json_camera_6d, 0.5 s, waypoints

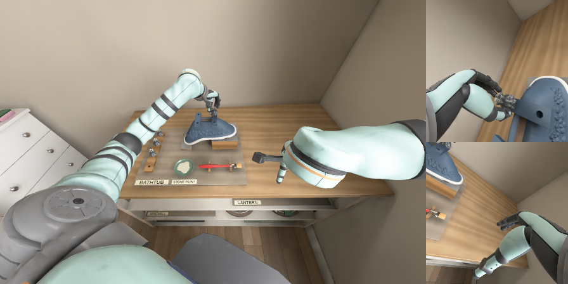R 195 64 397, 6 66 75, 45 -69 57, 81, tips 13 -10 103, 18 89 104, 3 90 105. L 3 -151 648, 9 58 81, -57 70 -43, 34, tips 12 -16 105, 18 -63 105, 3 -63 106. Base. Head 27 42. Camera 581, -6 -66 -75
{"right": {"position": [0.195, 0.064, 0.397], "rotation": [-0.891, -0.304, 0.338, 0.451, -0.688, 0.569], "gripper": 0.081, "thumb": [0.013, -0.010, 0.103], "index": [0.018, 0.089, 0.104], "middle": [0.003, 0.090, 0.105]}, "left": {"position": [0.003, -0.151, 0.648], "rotation": [0.814, 0.428, -0.393, -0.575, 0.696, -0.431], "gripper": 0.034, "thumb": [0.012, -0.016, 0.105], "index": [0.018, -0.063, 0.105], "middle": [0.003, -0.063, 0.106]}, "base": [0.000, 0.000, 0.000], "head": [0.472, 0.734]}

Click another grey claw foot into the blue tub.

{"right": {"position": [0.195, 0.064, 0.397], "rotation": [-0.891, -0.304, 0.338, 0.451, -0.689, 0.568], "gripper": 0.081, "thumb": [0.013, -0.010, 0.103], "index": [0.018, 0.089, 0.104], "middle": [0.003, 0.090, 0.105]}, "left": {"position": [-0.057, -0.148, 0.616], "rotation": [0.813, 0.430, -0.392, -0.576, 0.691, -0.437], "gripper": 0.035, "thumb": [0.012, -0.016, 0.105], "index": [0.018, -0.063, 0.105], "middle": [0.003, -0.064, 0.106]}, "base": [0.000, 0.000, 0.000], "head": [0.470, 0.734]}
